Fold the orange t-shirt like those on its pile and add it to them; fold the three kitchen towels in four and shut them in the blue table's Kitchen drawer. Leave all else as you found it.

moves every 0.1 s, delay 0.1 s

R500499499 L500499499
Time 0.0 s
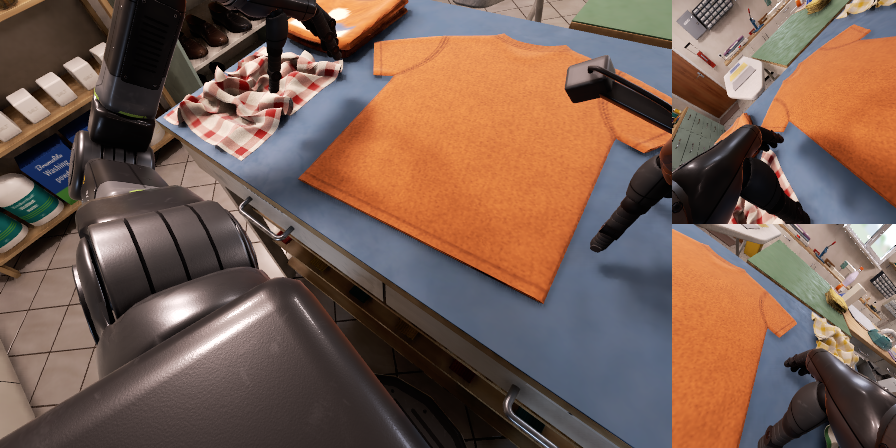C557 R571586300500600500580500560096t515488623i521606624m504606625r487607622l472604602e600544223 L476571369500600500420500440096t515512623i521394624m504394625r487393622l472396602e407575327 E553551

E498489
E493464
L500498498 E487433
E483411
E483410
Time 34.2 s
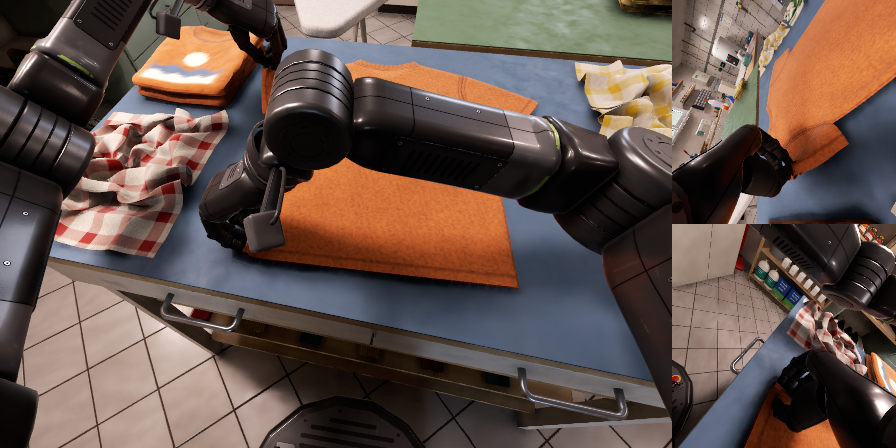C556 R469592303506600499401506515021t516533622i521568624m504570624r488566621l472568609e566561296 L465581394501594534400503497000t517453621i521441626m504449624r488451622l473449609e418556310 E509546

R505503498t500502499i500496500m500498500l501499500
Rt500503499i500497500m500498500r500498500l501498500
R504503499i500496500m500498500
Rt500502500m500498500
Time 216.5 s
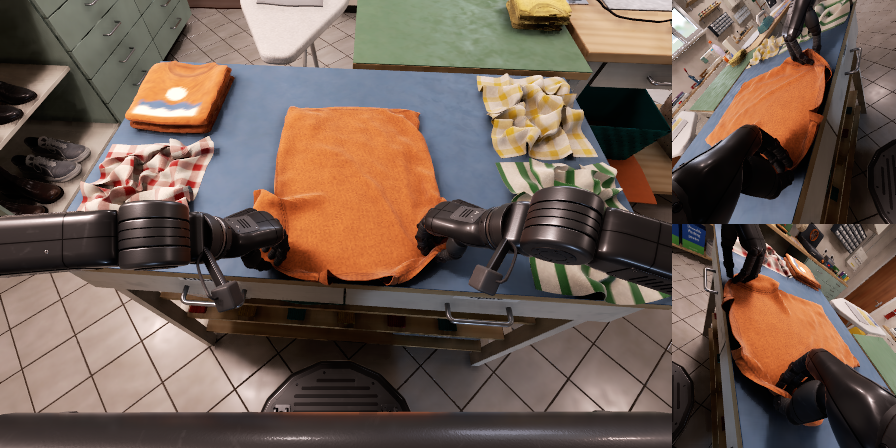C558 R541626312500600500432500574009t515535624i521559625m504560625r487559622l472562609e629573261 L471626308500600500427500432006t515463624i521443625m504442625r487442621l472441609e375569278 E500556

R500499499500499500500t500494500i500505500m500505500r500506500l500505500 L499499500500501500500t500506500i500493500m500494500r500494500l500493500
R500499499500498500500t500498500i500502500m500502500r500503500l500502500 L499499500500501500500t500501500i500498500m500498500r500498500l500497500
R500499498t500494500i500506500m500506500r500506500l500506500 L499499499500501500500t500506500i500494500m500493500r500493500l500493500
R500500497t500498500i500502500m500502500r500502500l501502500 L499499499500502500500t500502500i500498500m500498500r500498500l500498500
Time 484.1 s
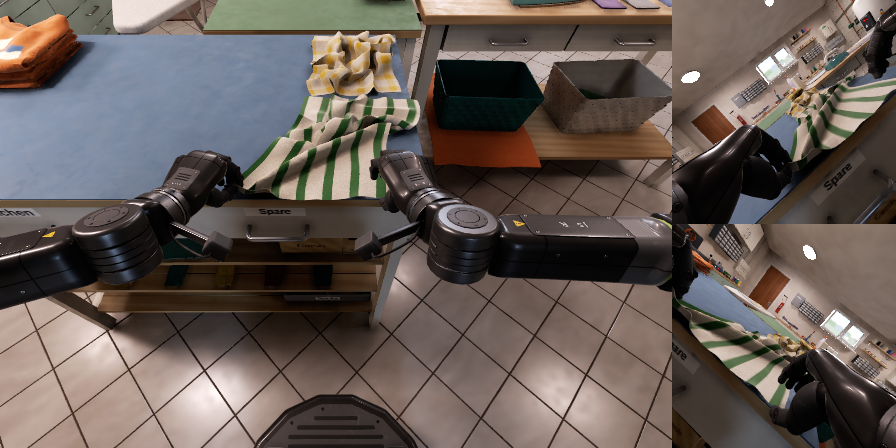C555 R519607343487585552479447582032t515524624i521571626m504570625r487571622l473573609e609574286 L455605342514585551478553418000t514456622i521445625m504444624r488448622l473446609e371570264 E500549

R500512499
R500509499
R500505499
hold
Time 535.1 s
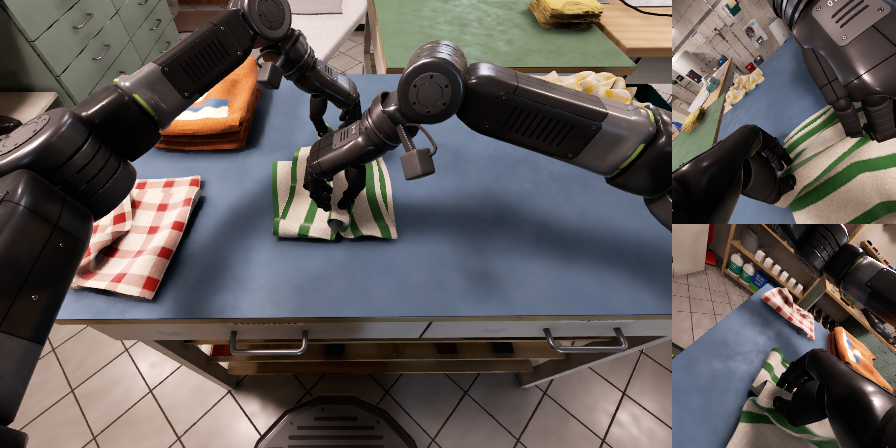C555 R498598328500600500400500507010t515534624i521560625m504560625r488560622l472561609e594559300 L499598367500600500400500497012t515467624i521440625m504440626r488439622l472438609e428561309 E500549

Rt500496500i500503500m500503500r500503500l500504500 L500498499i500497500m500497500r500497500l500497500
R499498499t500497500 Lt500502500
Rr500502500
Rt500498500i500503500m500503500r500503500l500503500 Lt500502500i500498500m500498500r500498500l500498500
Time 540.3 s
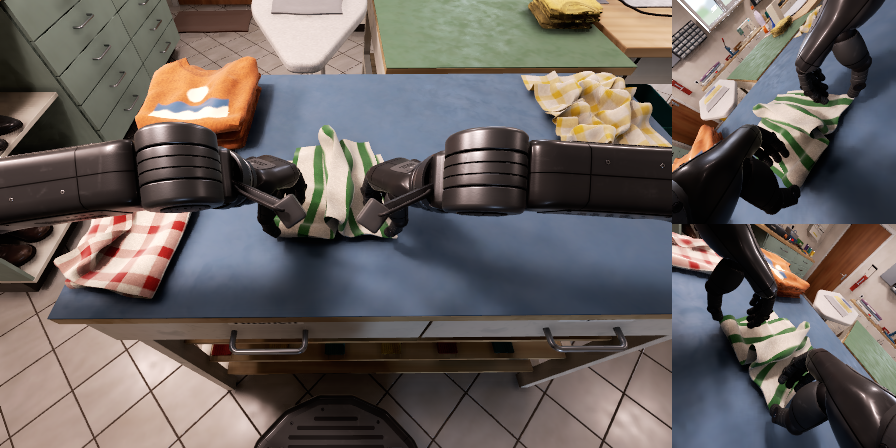C555 R517603323499600503456497590033t515523624i521570625m504571625r487572622l473574610e607558291 L479603324501600503456503410041t515482624i521425625m504425626r487424622l473422609e389563289 E500549

R500514499 L499514499
R500512499 L500511499
R500507500 L500508499
R500504500 L500504499500500500500
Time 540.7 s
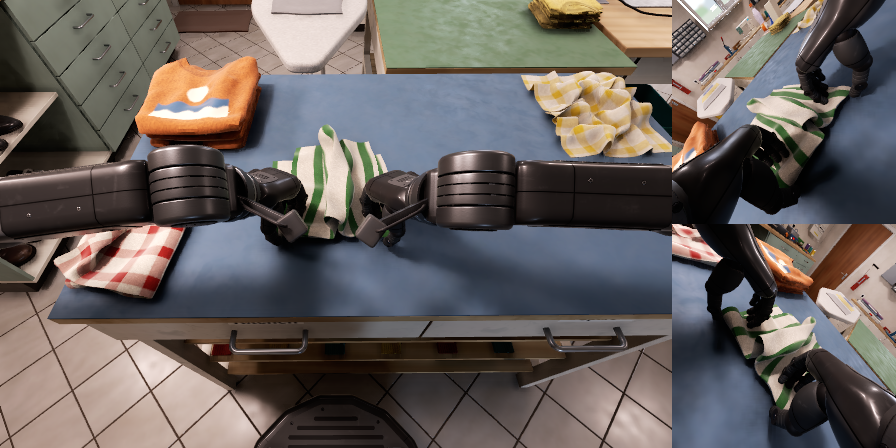C555 R517608323499600503456497590033t515522624i521571625m504571625r487572622l473574610e607560291 L479608324501600503456503410041t515482624i521425625m504425625r487424622l473422609e389566289 E500549

Ri500501500 L500503499
Lm501500500
Rm499501500
Rt500501500m499500500r500496500l500496500 Lt500498500i500501500r500504500l500504500
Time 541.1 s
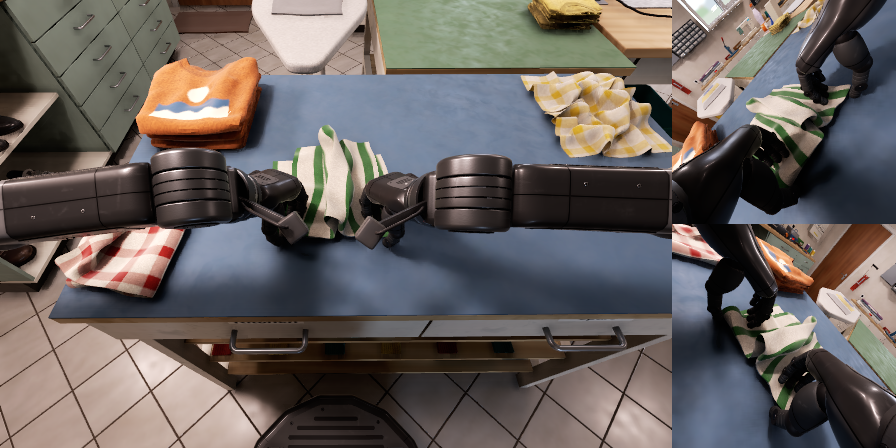C555 R517608323499600503456497590033t515522624i521571625m504571625r487572622l473574610e607560291 L479608325501600503456503410041t515482624i521426625m504425625r487424622l473422609e389566289 E500549

R501502499t500506499i500498500m500499500r500495500l500495500 Lt500493500i500504500m500502500r500507500l500507500
Rt501510498i500495499m500498499 Lt501488498i500506499m500503499
Rt501512498i500494499m500497500 Lt501486498i500507499m500504500
Rr500498500l500498500 Lt501489498r500503500l500503500
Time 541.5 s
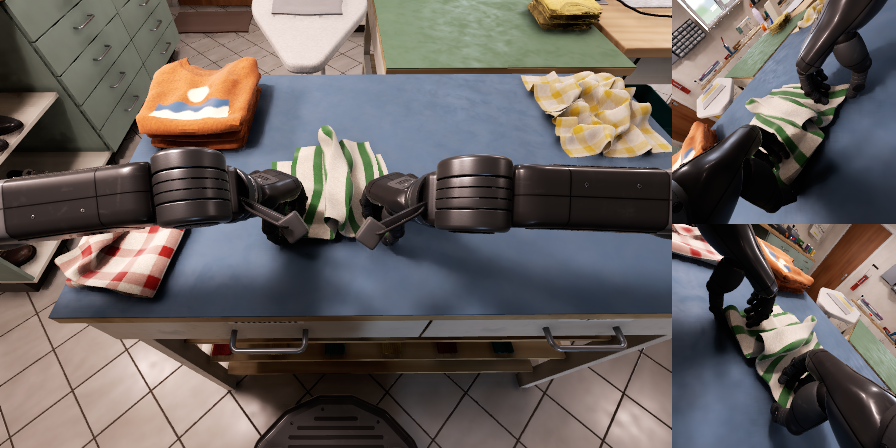C555 R517609323499600503456497590023t516530623i521568624m504569624r488567622l473569610e607560291 L479608325501600503456503410028t516472623i521430625m504428624r487431622l472429609e389566289 E500549

Rt500503500 L499502498t500498500i500503500m500502500r500503500l500503500
Rt500499500m500498500r500497500l500497500 Lt499502501m500502500r500503500l500504500
Rt500497501i500500501m500499501 Lt499503501r500503500
Rt500496501l500498500 Lt499503501m500502501l500502500
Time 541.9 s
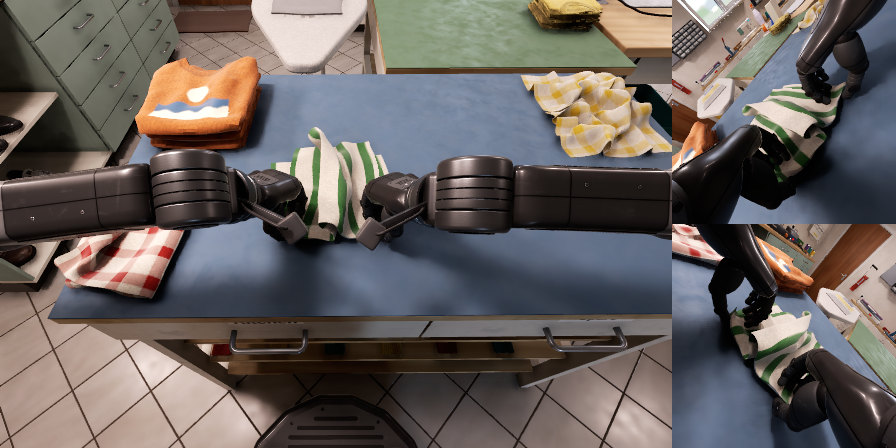C555 R517609323499600503456497590019t516532622i521566624m504567624r488564622l473566610e607560291 L479608325502600503456504410025t516471623i521432625m504430624r487435622l472433609e389566289 E500549

Li500501500r500501500
Rt499496501i500501500m500501500r500502500l500502500 Lt499504501i500499501m500500501r500497500l500497500
Rt499496501i500502500r500505500l500505500 Lt499505500i500497500m500498500r500494500l500494500
Rt499496501m500502501l500505500 Lt499506500i500497500r500493500l500493500
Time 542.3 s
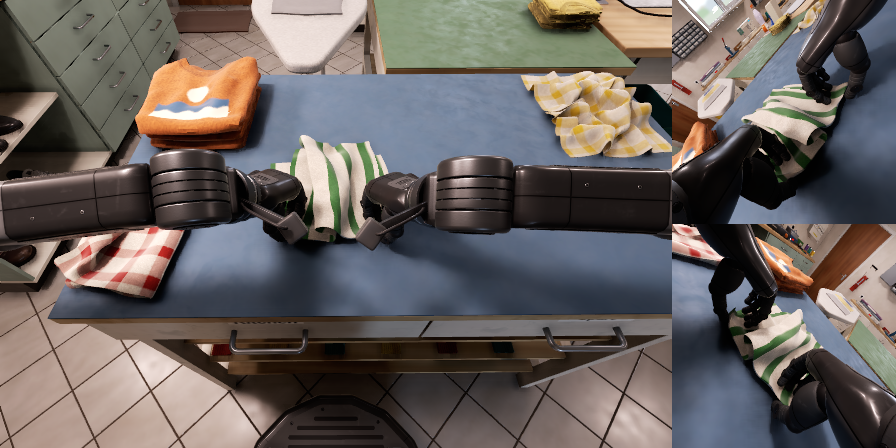C555 R517609323499600503456496590022t515529623i521566625m504567624r488566622l473567610e607560291 L479608325501600503456503410027t515473624i521432625m504430625r487433622l472431609e389566289 E500549

Rt500495501i501503501 Li500496500
Rt500494501 Lt500505501
R500502498t500497501i500500501m500500501r500499500l500499500 L499502498t500500501i500499501r500504500l500504500
L499502497t500495500i500502500m500501500r500506500l500505500
R501502497t500501500r500496500l500496500 Lt501490498i500505499m500502500l500505500
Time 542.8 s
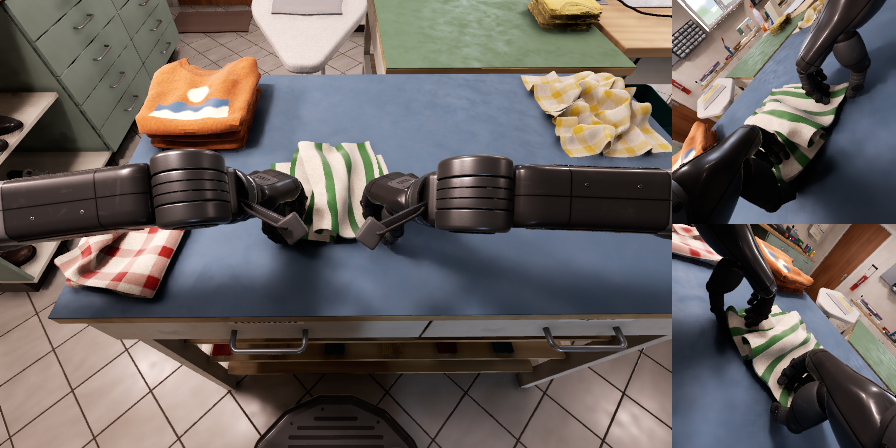C555 R517608323499600503456497590025t515527624i521567626m504567625r488568622l472570610e607560291 L479608325501600503456503410031t515475624i521429625m504429625r487430622l472428609e389566289 E500549

Rt500506499i500496499m500498500r500494500l500494500 L499503497t501488497i500507498m500503499
R501502496t501511497i500494498m500497499 L499502497m500503500r500501500l500502500
R501502496t501512497i500493498m500496499 L498502496i500504500r500501500
R502502496i500495499r500498500l500498500 L498501495m500502500r500501500l500502500
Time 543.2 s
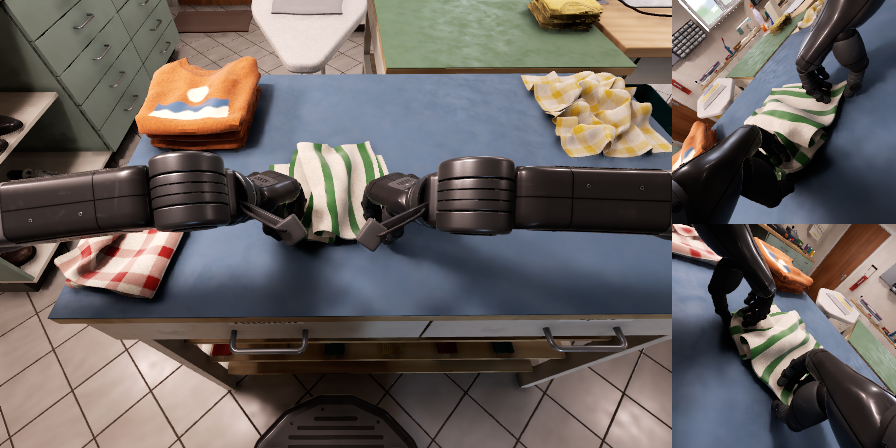C555 R517609322499600503456497590015t516534623i521563624m504565624r488562622l472564610e608560291 L479609324501600503456503410015t516464621i521435624m504432624r487434622l472432609e388566288 E500549

R502501496m500498500 Lt500498500i500503500m500502500r500502500
Rt500503499i500497499m500498500l500498500 L499502496t500498500m500502500r500502500l500502500
R501501496r500499500 L499502496t500498500i500503499m500502500r500502500l500502500
Rt500502500i500497500r500499500 L498502495t500498500i500503499m500502500r500502500l500502500
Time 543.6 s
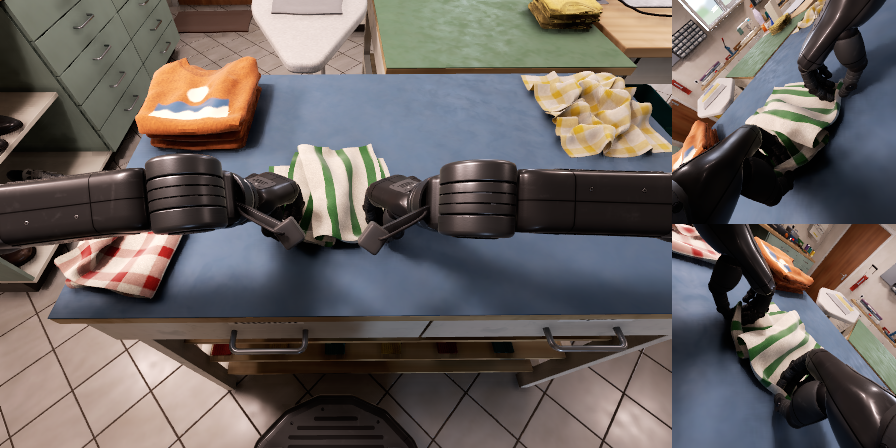C555 R517609322499600503456497590006t516540621i521560624m504563624r488561622l472562610e608560290 L478609323501600503456503410011t516462621i521437624m504434624r487436622l472434609e388566288 E500549

R501501497i500498500m500499500 L498501495t500498500
R502501497t500502500i500498500m500498500r500499500l500499500 L498501496i500503500r500502500l500501500
R502501496t500503499i500497499r500498500l500498500 L499501496t500498500m500501501l500501500
Rm500498500 L499501496m500502501l500502500
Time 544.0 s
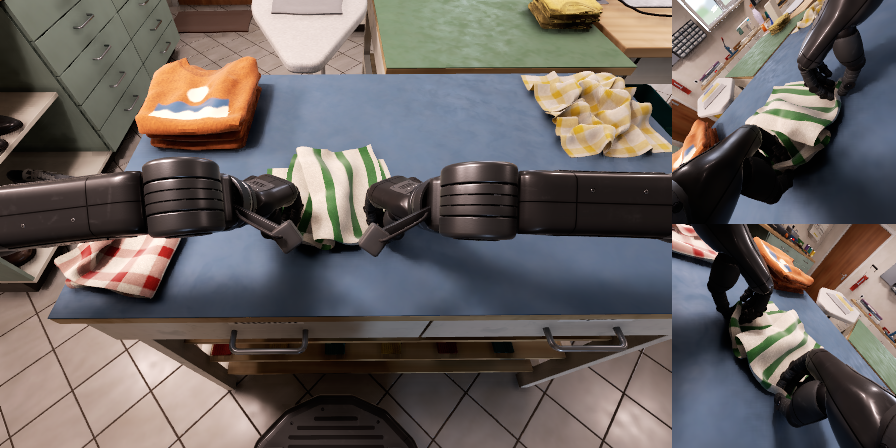C555 R518609321499600503456497590005t516541621i521559624m504562624r488559622l472561610e608560290 L478609322501600503456503410007t516460621i521439624m504436624r487438622l472436609e387566287 E500549

R501501497m500498500 Lt500498500i500503500r500502500
L499502497t500498499m500502500l500502500
Lt500498499i500503499m500502500r500502500l500502500
Lt500497499m500502500r500502500
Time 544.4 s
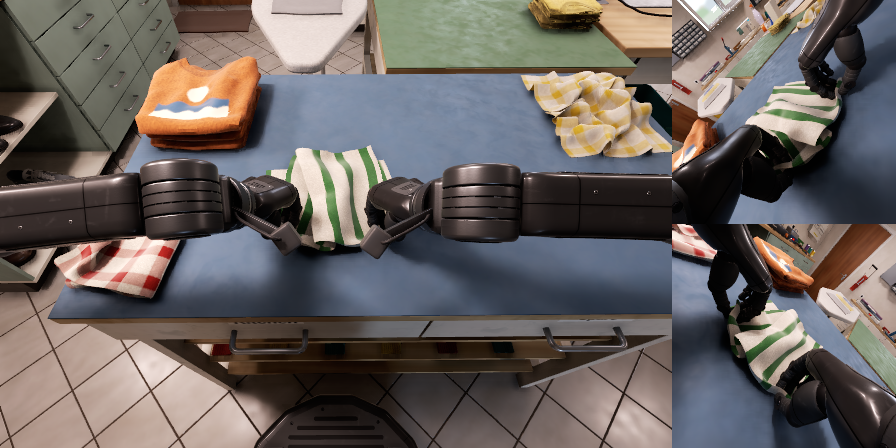C555 R518609321499600503456497590004t516541621i521559624m504562624r488558622l472560610e608560290 L478609321501600503456503410003t516458621i521442624m504438624r487441622l472439609e387566287 E500549

L499502498
R501501497
L499501497
hold
hold
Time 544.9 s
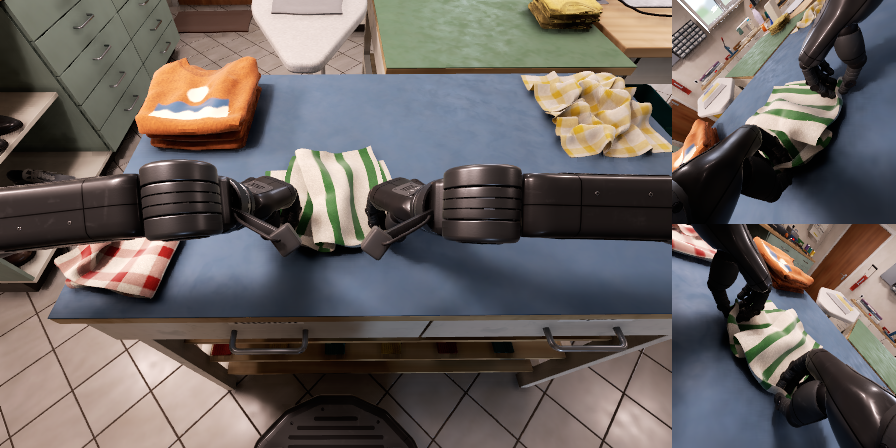C555 R518609320499600503456497590004t516541621i521558624m504562624r488558622l472560610e609560290 L477609321501600503456503410002t516458621i521441624m504439624r487442622l472440609e387566287 E500549

Ll500501500
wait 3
Lm500501500
hold
hold
R501499499 L498500499
R502497500 L498498499
R502496500 L497496499500500500500
R502496500500500501500m500498500r500499500 Li499503500
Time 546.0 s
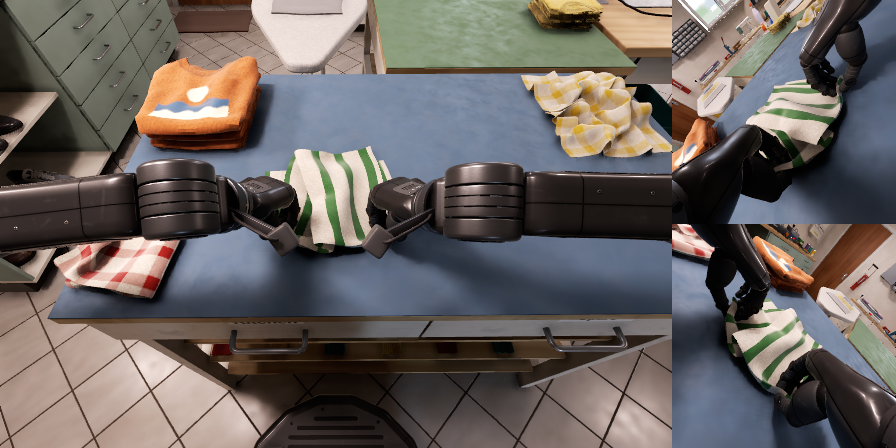C555 R518608321499600503456497590004t516541621i521558624m504561624r488558622l472560610e609560289 L477608321501600503456503410002t516457621i521442624m504439624r487442622l472440609e386566287 E500549

R501496500l500499500 L499496499m500501500
Rt500503500i500498500 L500496498r500501500
R500497499 Lt500497499i500503499m500501500l501501500
R500497499501500500500t500504499i500497499m500499499r500499500 L500497499m500501500
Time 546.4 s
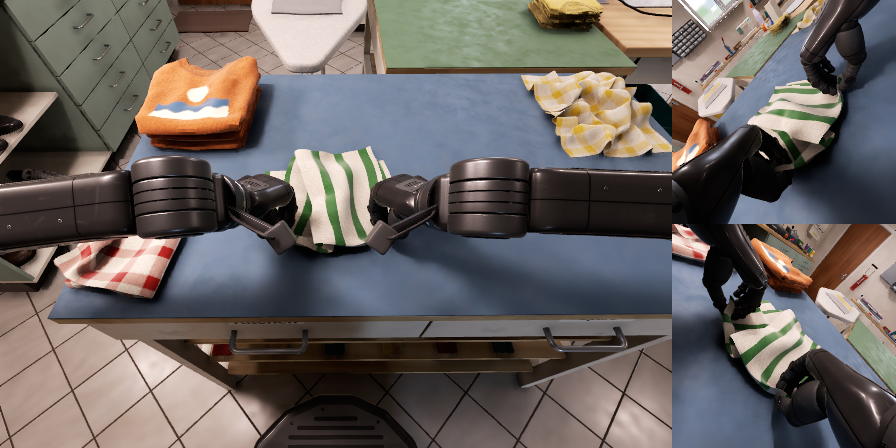C555 R519607321498600503456497590002t516541622i521558624m504560624r488557622l472559610e610560289 L476607321501600503456503410001t516458621i520442624m504440624r488443622l472441609e386565286 E500549

R501495499502501500500i500496499m500498499l500499500 L499496500502499499500r500501500
R502493500503502501500t500505498r500498500 L498493501503498499500i500503499
R504491502503503501500t500504499l500499500 L496491502504497498500
R506489503503503501500 L494488503503497499500e495493497
